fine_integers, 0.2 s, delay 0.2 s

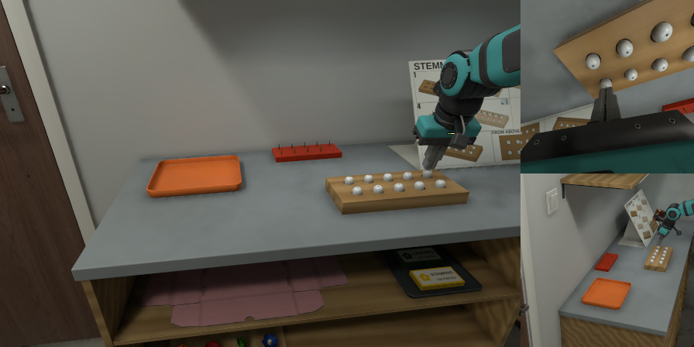R 543 -216 854, 30 -16 -94, 46 89 0, 1. Camera 107 411 1155, 82 -37 -43, -42 -91 -3
54312,-21601,85438,6677,27181,-1172,128

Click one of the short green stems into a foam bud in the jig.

54306,-21641,85111,6677,27177,-1171,0
